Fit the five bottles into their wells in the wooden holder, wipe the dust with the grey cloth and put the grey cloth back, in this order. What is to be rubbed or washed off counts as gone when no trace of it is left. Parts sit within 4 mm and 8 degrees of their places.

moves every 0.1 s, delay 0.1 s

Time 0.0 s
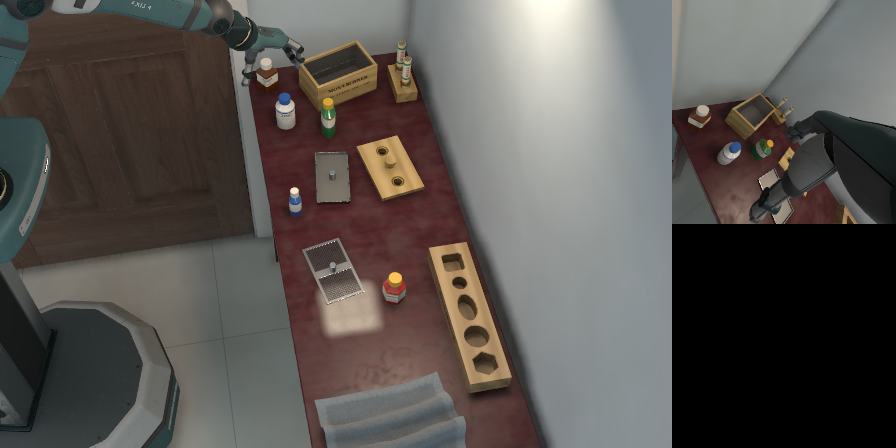C554 R466807572500600499585500553096t515488623i521606624m504606625e379708515

hold
B504500502
B515500507
B530500513
B543501519
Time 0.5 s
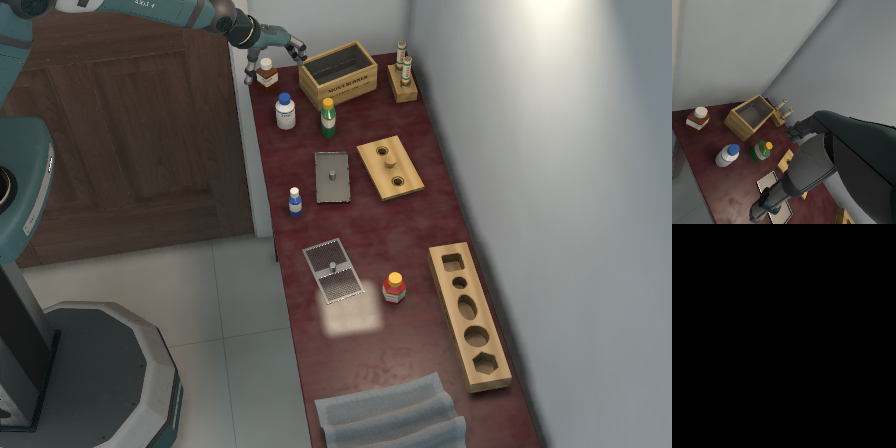C554 R468806573501600500584500554096t515488623i521606624m504606625e381708515

B552501524
R500500501 B557501525
B558501525
B555501525
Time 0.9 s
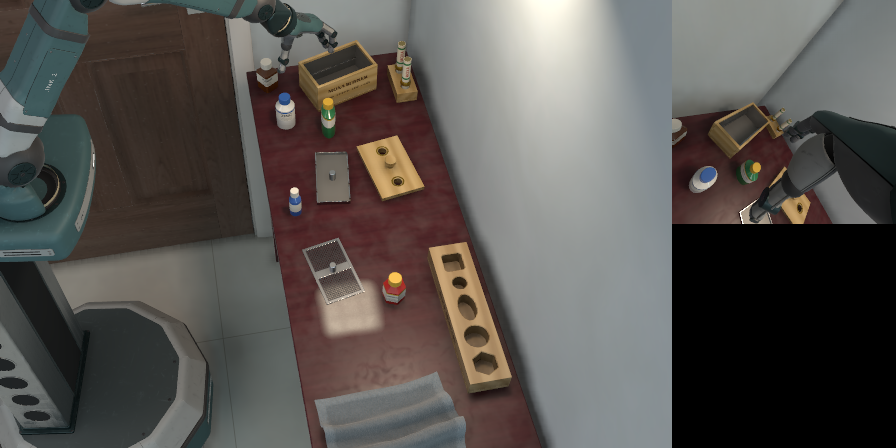C554 R486807584500600500580500560096t515488623i521606624m504606625e401708519

B548501522
B537501517
R499499499 B524501511
hold
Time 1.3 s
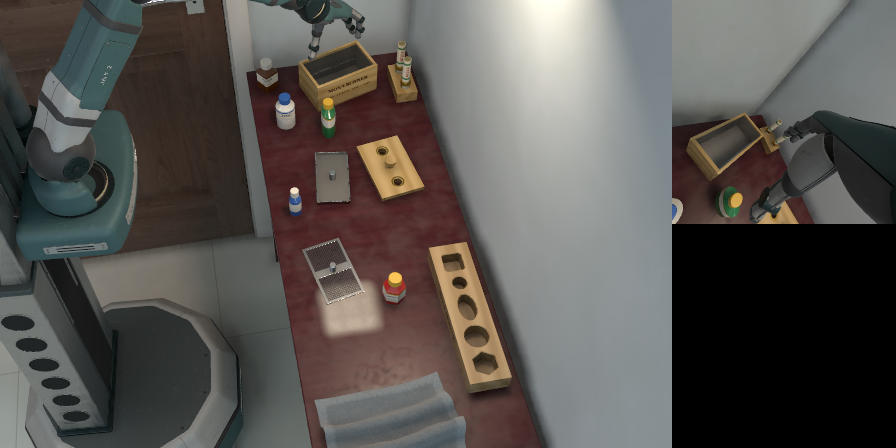C554 R499807594500600499576500564096t515488623i521606624m504606625e420708524

hold
hold
hold
hold
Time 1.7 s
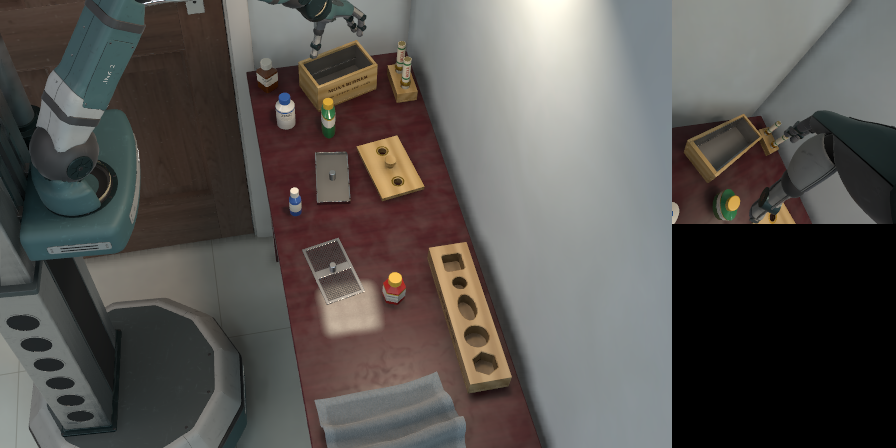C554 R500806594500600500576500565096t515488623i521606624m504606625e422708524

hold
hold
Rm500499500 B500500500
Ri498500500m500485500
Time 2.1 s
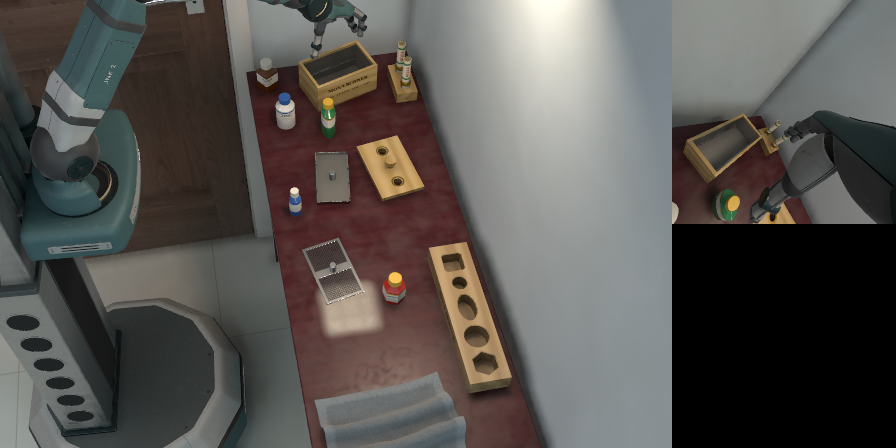C554 R500807594500600500576500565096t515488623i521606624m504606625e422708524

Ri496500500m500453485
Ri495500500m501446465
Rm502460454
Ri498500500m502484466
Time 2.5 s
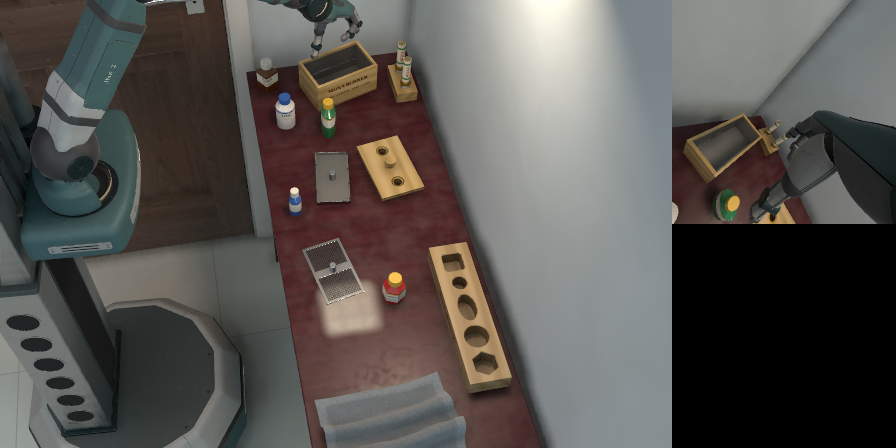C554 R500807594500600500576500565076t515488623i517605624m505553600e422708524

hold
Rm500499494
hold
R500502499501502501500t500511501i500489501
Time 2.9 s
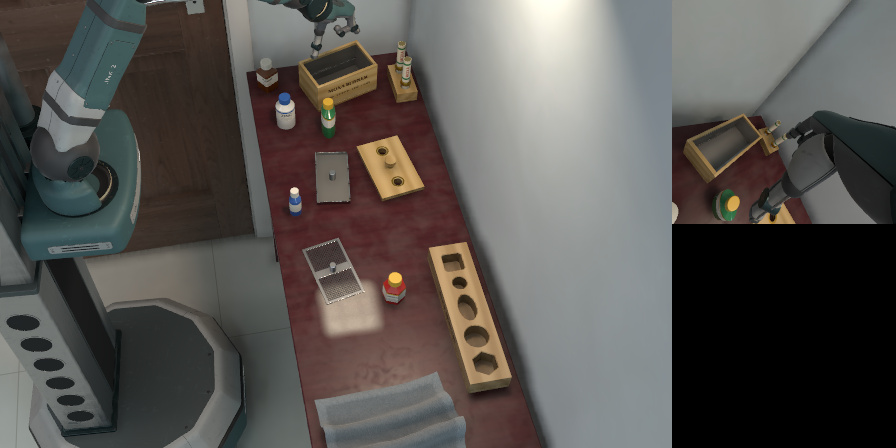C554 R500807594500600500576500565072t515488623i516605624m506544575e422708524

R499506497502504502500
R499511495504507503500t500514501i500486501
R498514494506511504500t500512500i500487500
R498517493508513505500t500512500i500487500
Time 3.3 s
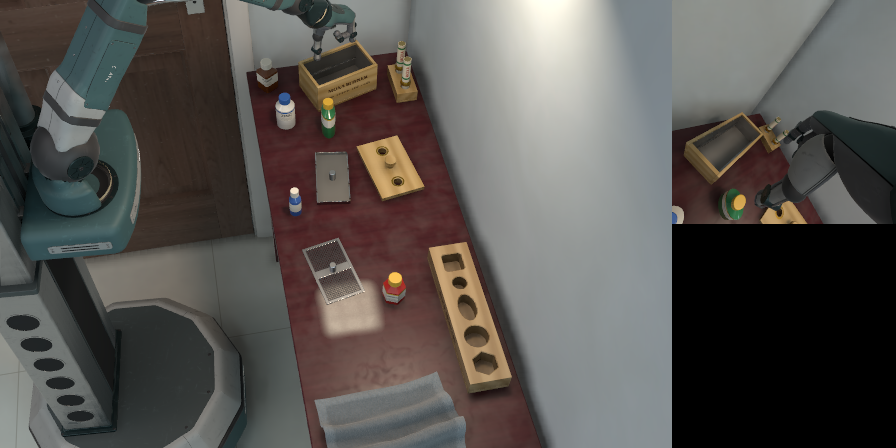C554 R499810593497600504582500558050t515502625i516591625m506544574e423709524

R498520492509515505500t500512500i500489500
R497522490511516505500t500510500i500495500
R496523490512517505500t500503500i500496500
R496525490512517504500t500502500
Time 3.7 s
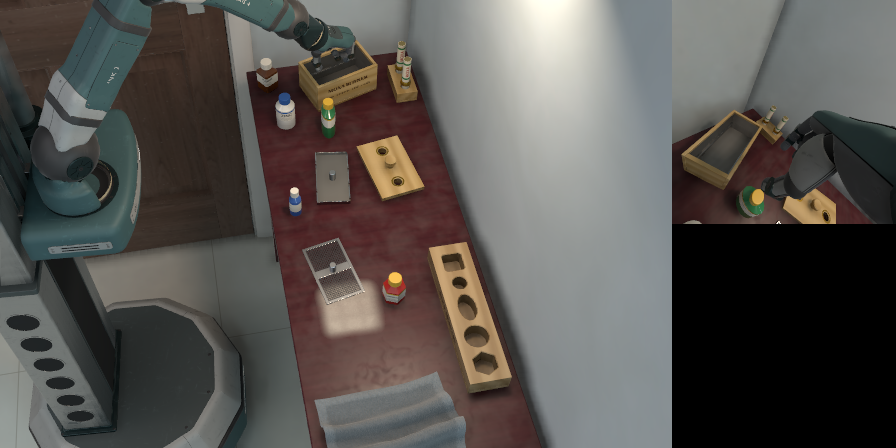C554 R498819590492598520593500537031t515515625i516578625m506544574e424710524

R496528489512515503500i500497500
R496528489511513502500t500508499i500491499m501500498
R496525491509510502500t500503500i500497500m501500500
R497522493506507501500t500499500i500502500m500500501
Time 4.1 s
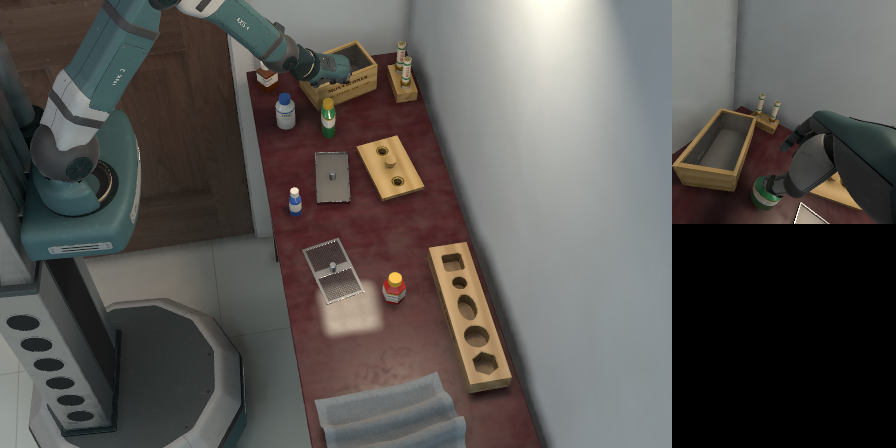C554 R496831586494592539599500516023t515519624i516572625m506544573e428713526

R498518495504504500500t500497500
R499512497
R500506498
R500501499
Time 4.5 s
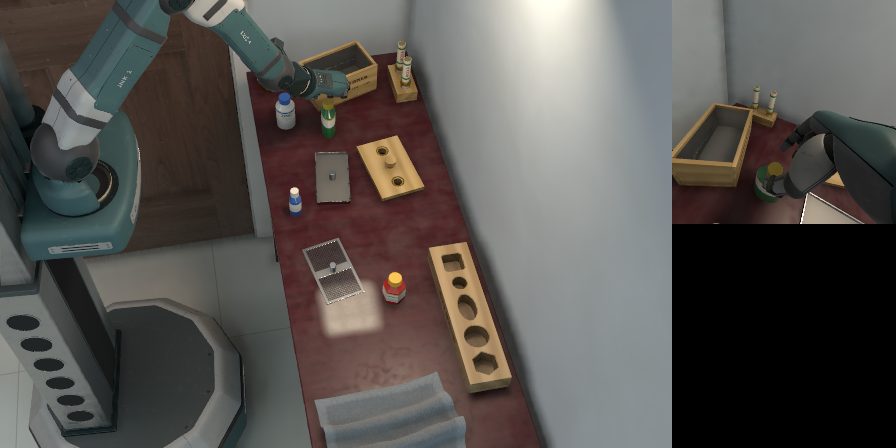C554 R495837585495590544599500511027t515517624i516576625m506544574e432717528

hold
hold
R500507500t500505500i499496500
R499514501
R499516501t500505500i500496500
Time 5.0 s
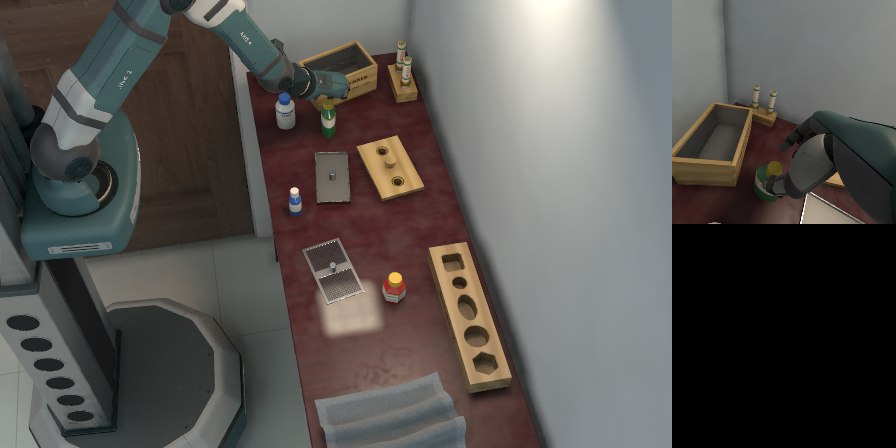C554 R495839584495590543599500511026t515518624i515575625m506544574e432718528

R500512500t500504500i500495500
R500507499t500504500i500495500
Ri500495500
Rt500504500i500495500
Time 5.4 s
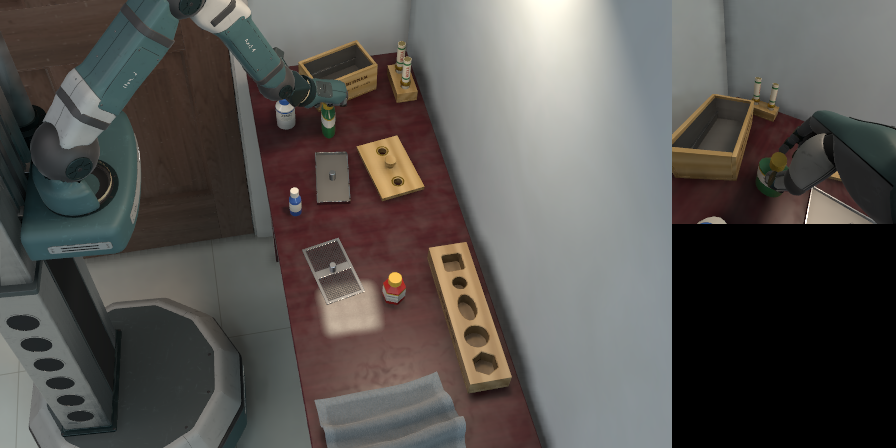C554 R495844585495590543599500511017t515524624i515569625m506544574e435721530

Ri500495500
Rt500504500i500495500
Rt500504500i500495500
Rt500501500i500498500
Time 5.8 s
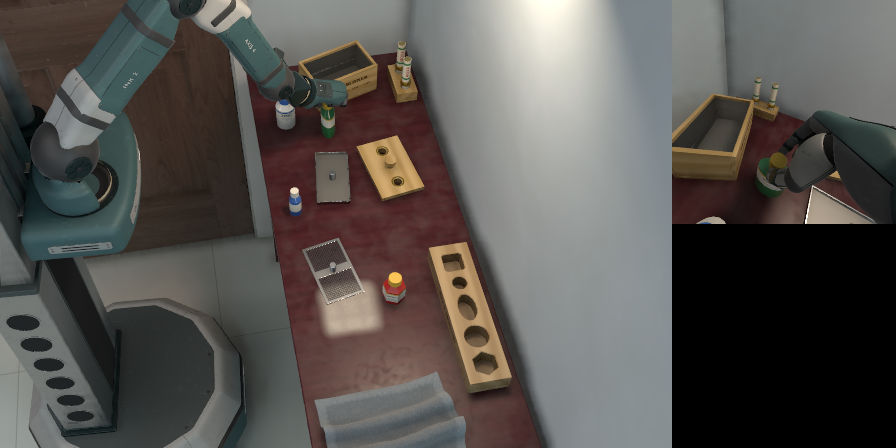C554 R495844585495590543599500511011t515528624i515564626m506544574e435721530

R500500500499499500500t500503499i501496498m500500498
R500499502491491499500m500500497
R500498504482481497500t500506499i501494499m500500497
R501498504479475494500m500500497
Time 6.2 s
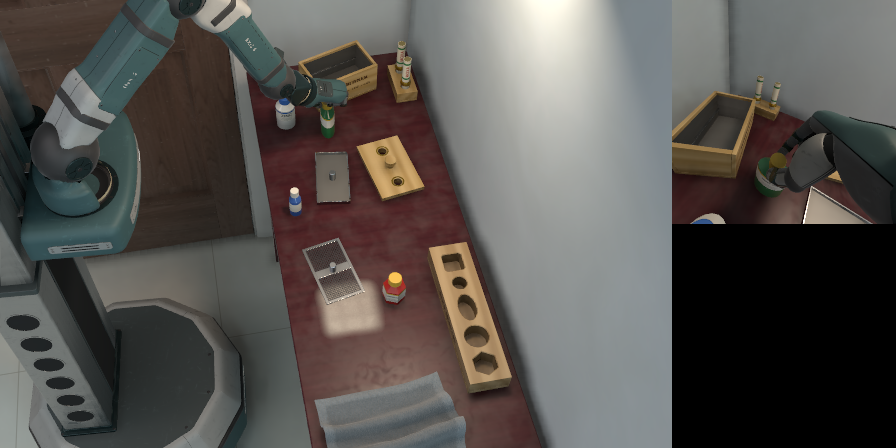C554 R495844585494592538599500517010t516528624i516563625m506544573e435721530

R500498504480472492500t500505499i500495499m500500497
R499499504481471490500
R498499504482470488500
R497500503483469486500
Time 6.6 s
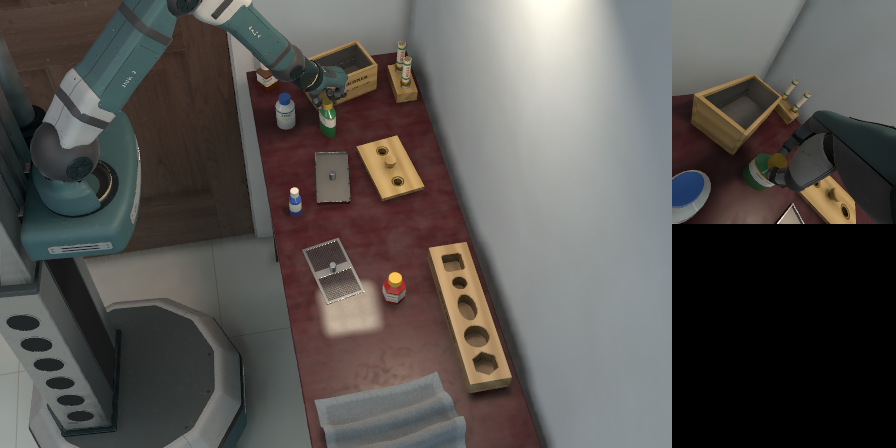C554 R495844585497600505584500555010t516528624i515563626m506544569e433721531

R496500502485470484500
R496500501487472482500
R496501501489474481500
R496501501491476480500
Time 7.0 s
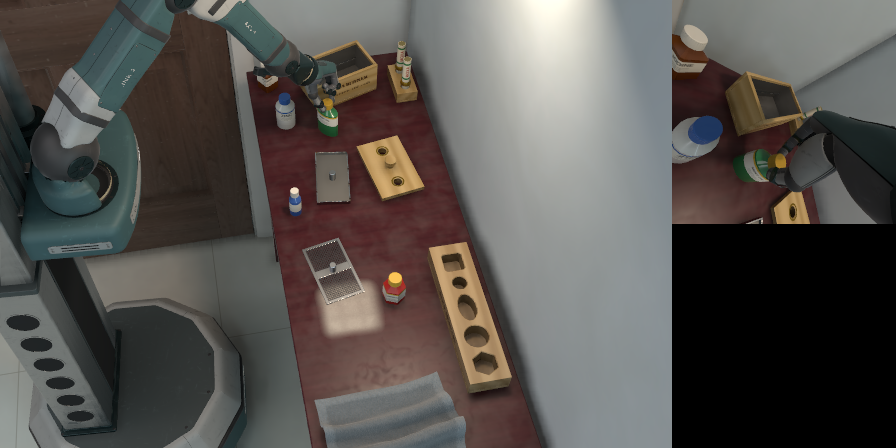C554 R495844585523596487551500586010t516528624i515563625m506544569e432720533

R496501500493481482500
R498499499498495495500
R501497499502508509500
R504491498504513512500
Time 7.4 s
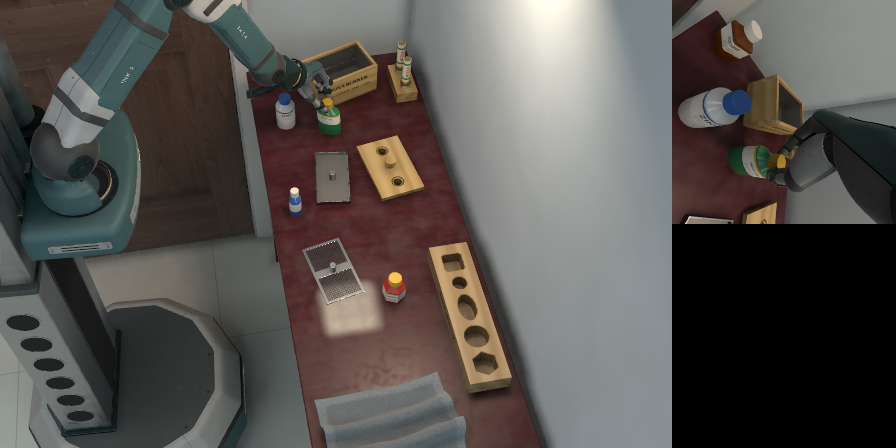C554 R494843585546588487528499596010t516528624i515562625m506544569e431720534

R505486495504512510500
R508482488502509505500
R512479479501507502500
R517482467500508500500
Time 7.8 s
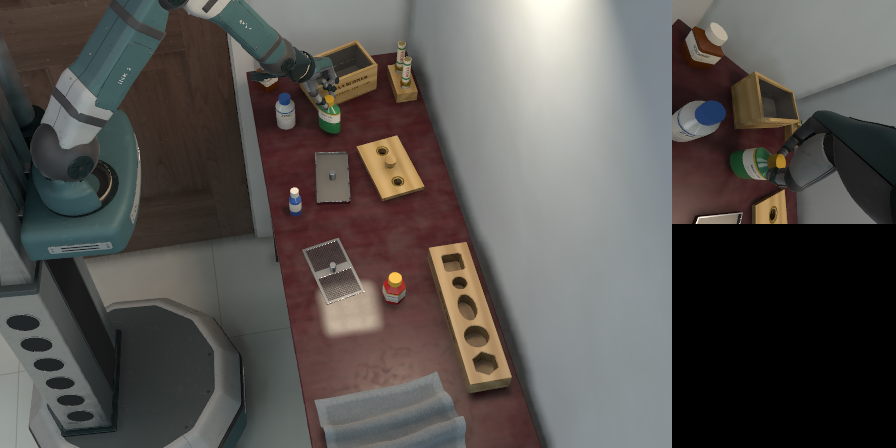C554 R496838583531594485544500590010t515528624i515562625m506544569e430717530

R522486457500509500500
R527489450500511500500
R529491446500512500500
R530492444499512500500
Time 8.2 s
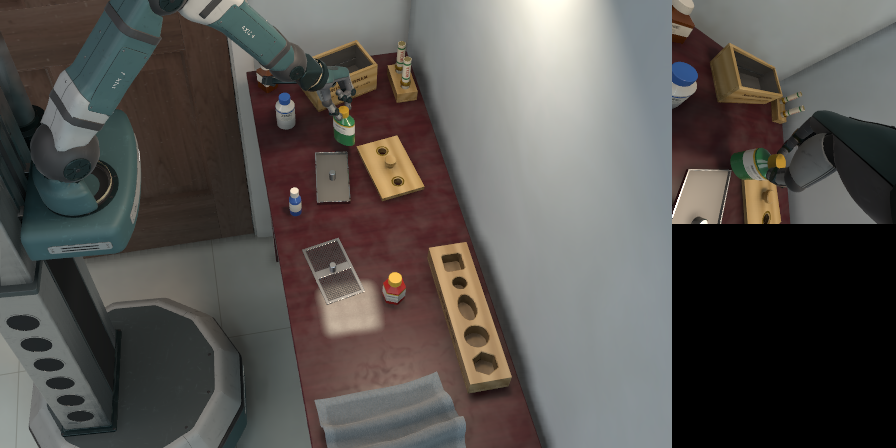C554 R505832566528594481556500583010t515528624i515562625m506544569e430712521

R531492443499512500500
R531493443500512500500
R530494443500512500500
R530495443500512499500
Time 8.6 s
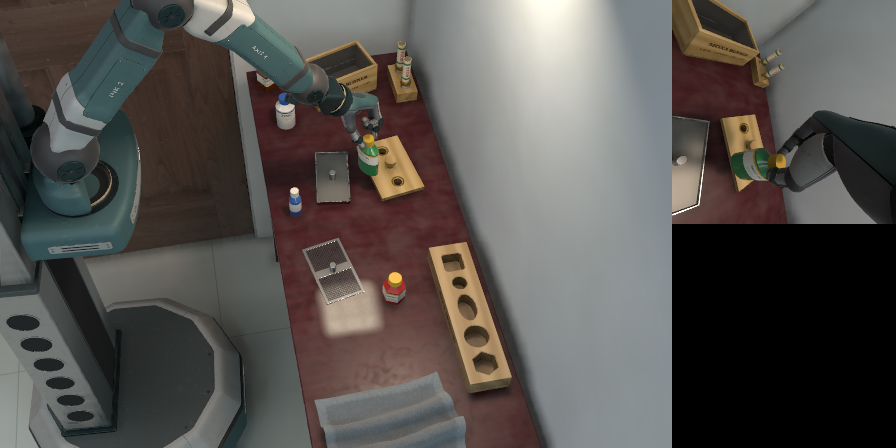C554 R518829542524594476570500571010t515528624i515562625m506544569e434711511

R530496442500512499500
R530497442499511500500
R530498442499511500500
R530498443500511500500
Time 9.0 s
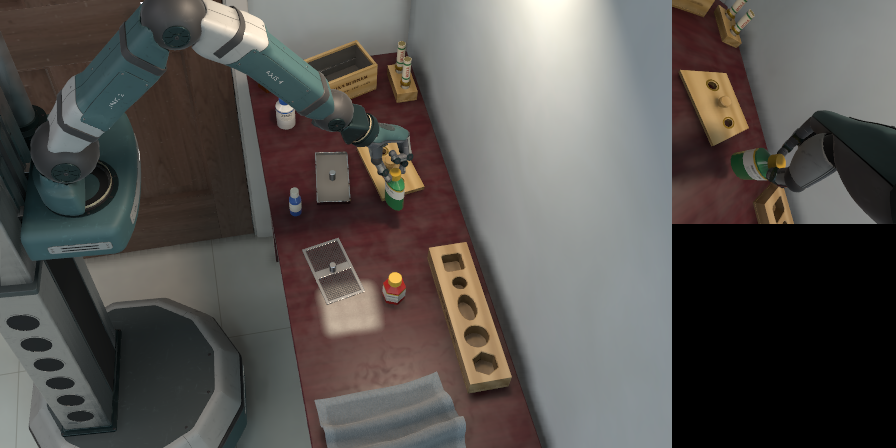C554 R531827518519594472582500557010t515528624i515562625m506544569e439713502

R529499443500511500500
R529500443499510499500
R529501443499509499500
R528502445500509500500
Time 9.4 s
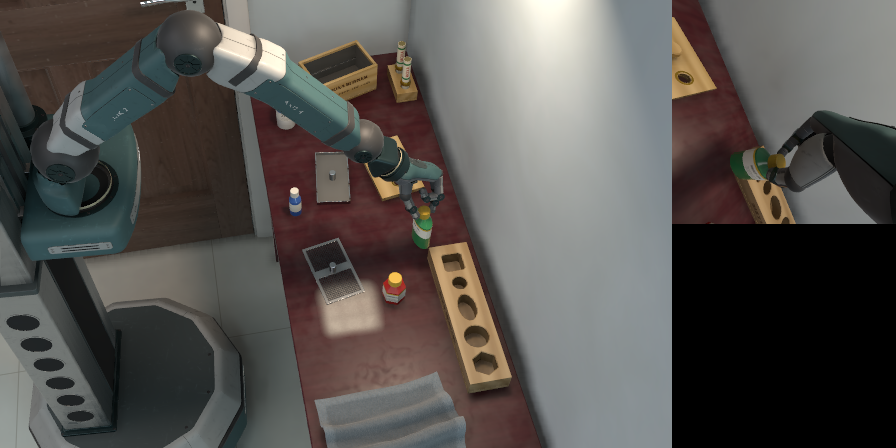C554 R544827493514594469590500543010t515528624i515562625m506544569e445719493

R526502448500508500500
R523503454499507499500
R520504460500506499500
R516504468500505499500
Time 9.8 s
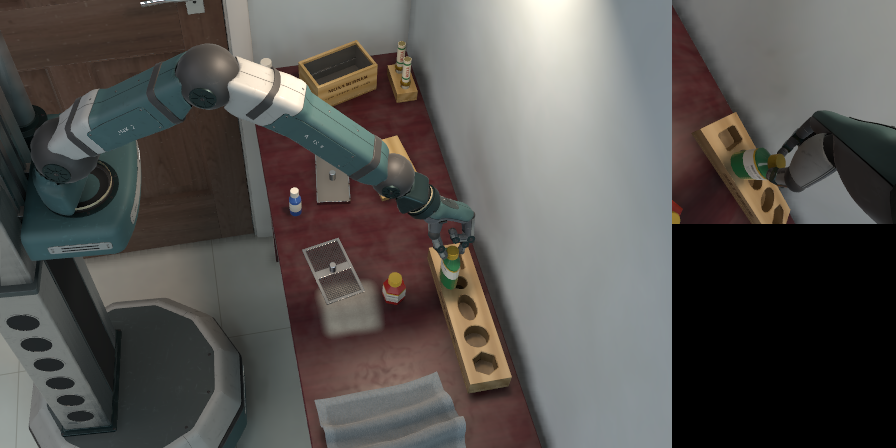C554 R556828471510594467595501531010t515528624i515562625m506544569e452727484

R513505475499503499500
R508504483499502500500
R505503490
hold
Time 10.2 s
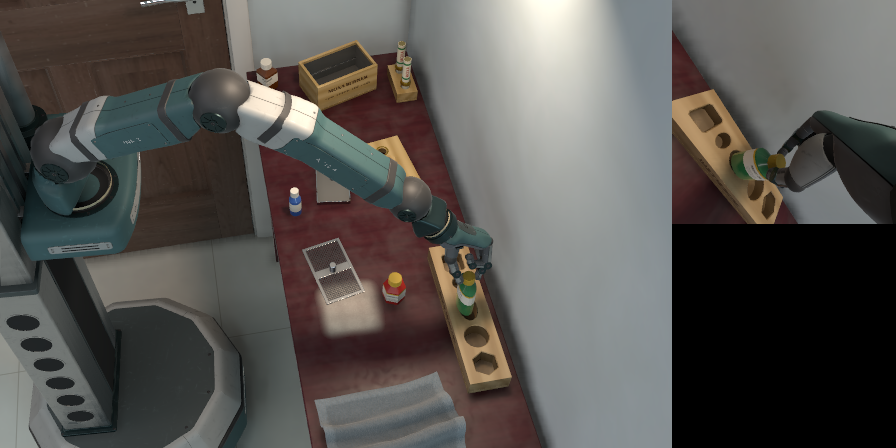C554 R562830460508594467597501526010t515528624i515562625m506544569e456734479

hold
hold
R500500501499499500500
R502501502498498500500
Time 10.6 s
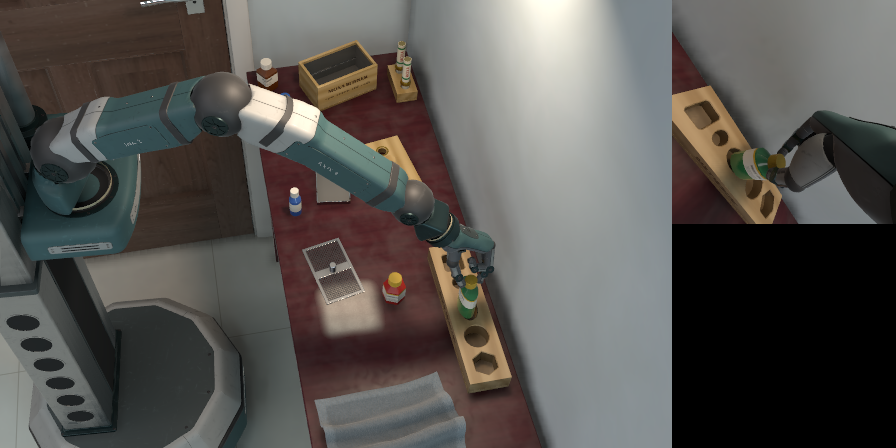C554 R563831459509594467597500526010t515528624i515562625m506544569e456735479

R503502503497496500500
R503503504496495500500
R503502503497496500500
R502501503498497500500
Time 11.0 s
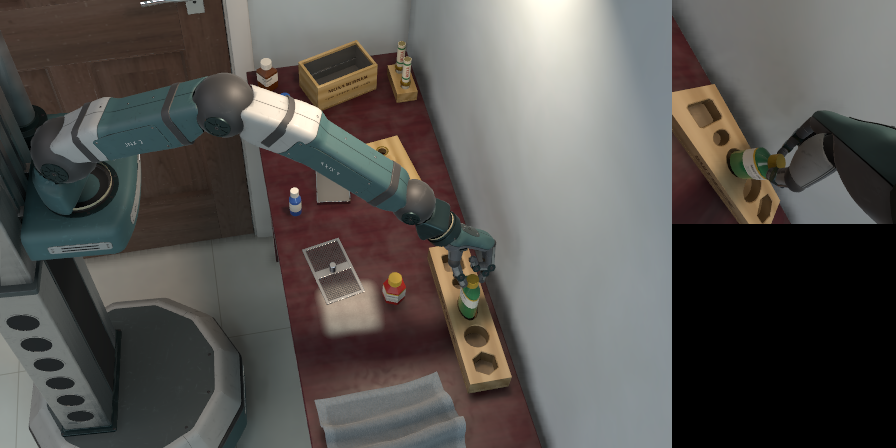C554 R564832460510592463595502531010t515528624i515562625m506544569e457736479

R501501502
hold
hold
hold
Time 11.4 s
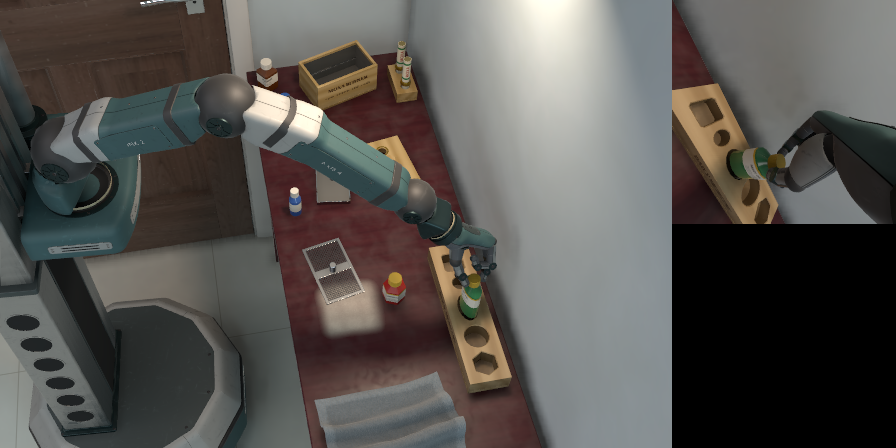C554 R564832461511592462594502534010t515528624i515562625m506544569e457737480

R499499501
R499499502500500499500
R499502502
R500505501
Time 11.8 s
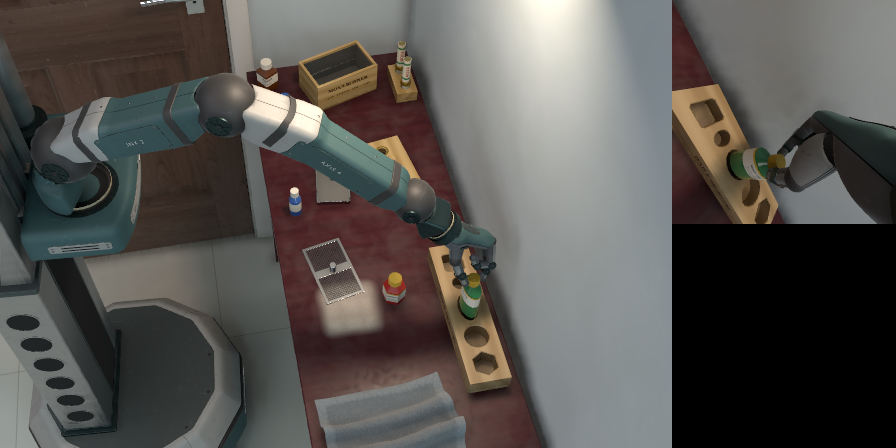C554 R564832461512592462594502534010t515528624i515562625m506544569e457737480

R500508500
R500510499
R500513498
R500515497
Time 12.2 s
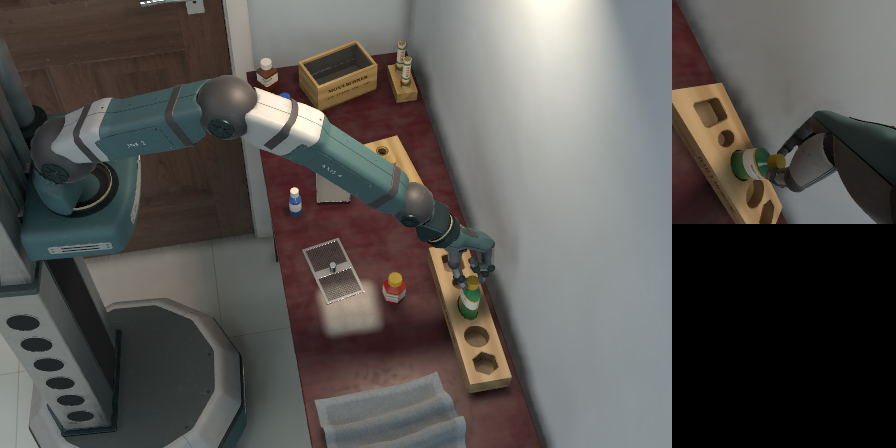C554 R564836461512592462594502534010t515528624i515562625m506544569e458739480

R500514497
R500510498500501500500
R500504499
R499502499500500500500
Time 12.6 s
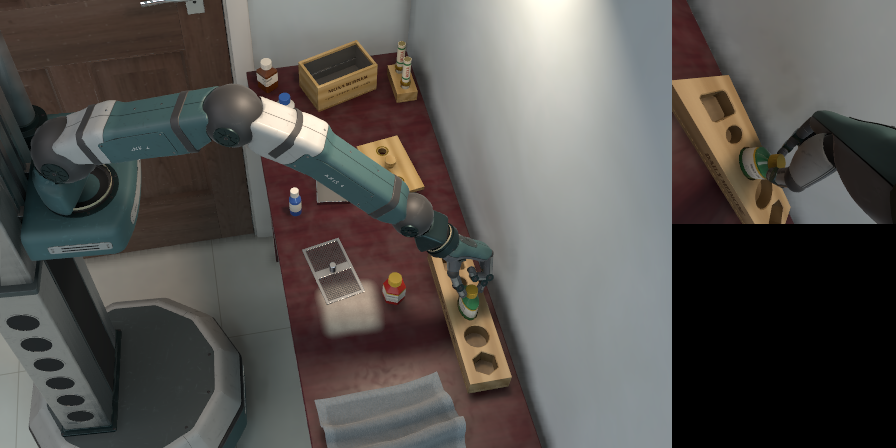C554 R564841460512592462594501533010t515528624i515562625m506544569e460742479

hold
R500501500
Rt500504499i500497499
Rt500501500i500499500
R500500500t500499500i500501500
R500498500t500497500i500503500
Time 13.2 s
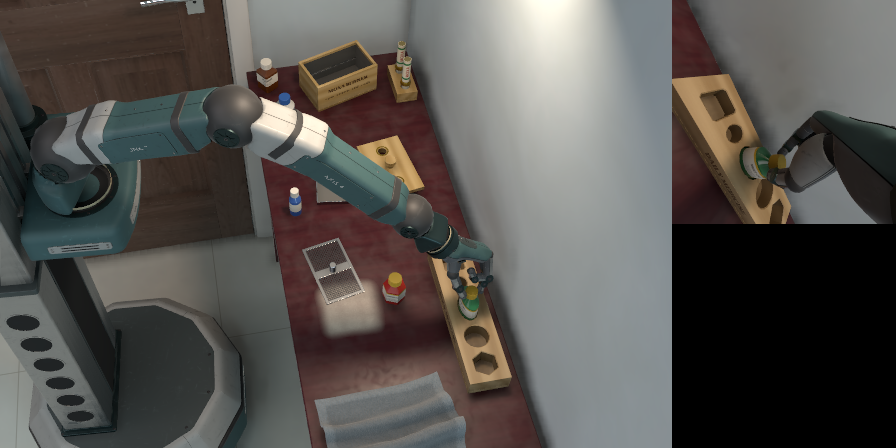C554 R564841460512592462594501533011t515528624i515563626m506544569e460742479

R499496500t500495500i500505500
R497491501501501500500t501487500i500515500m500500502
R493485502502502501500t501491500i500512500
R482484505506506502500m500500502
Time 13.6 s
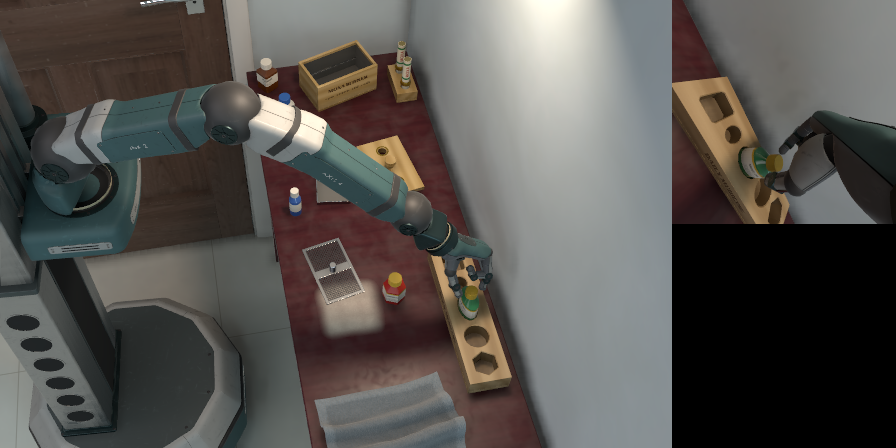C554 R563839460511592463595501532025t515519625i515574626m506544570e459741479

R471487509510511502500m500500504
R460497511516518502500
R452507513520524502500
R450513514519524501500
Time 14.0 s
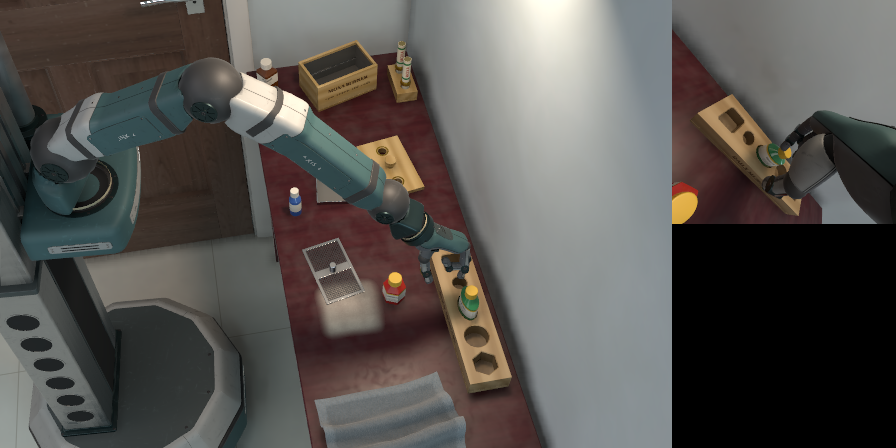C554 R548836465502598479599500511030t515516624i515578625m506544574e453729480

R453515513516521500500
R463516510511514500500
R476514507505506500500
R489509504
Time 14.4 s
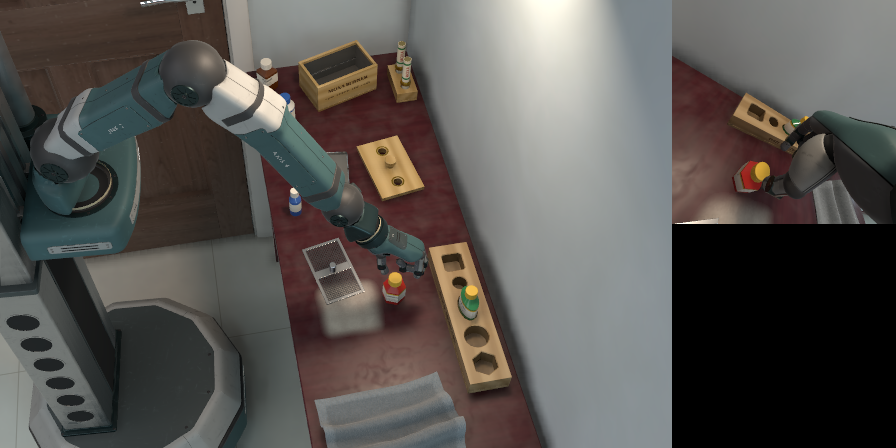C554 R530842471500600499599500485030t515516624i515578625m506544574e447721481

hold
R500500500500500500500
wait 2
R501507501t500506500i500495500
R501514501
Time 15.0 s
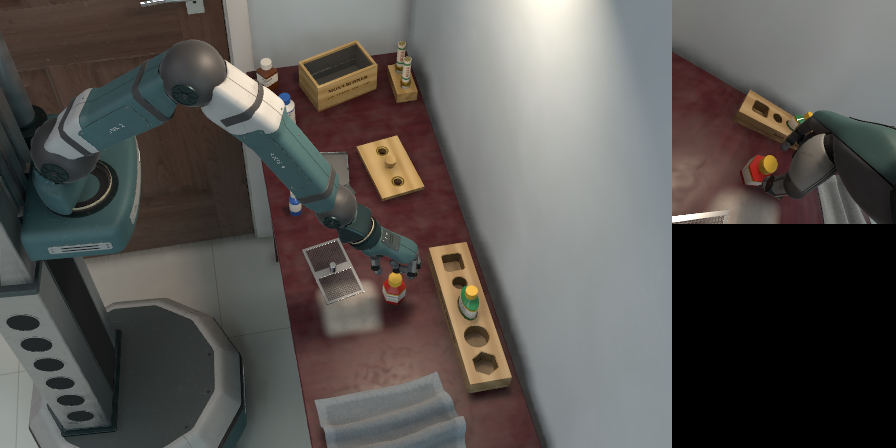C554 R528844472500600500599500484030t515516624i515578625m506544574e447721481

R501516501t500505500i500495500
R501513500t500504500i500495500
R500507500t500504500i500495500
Rt500504500i500495500
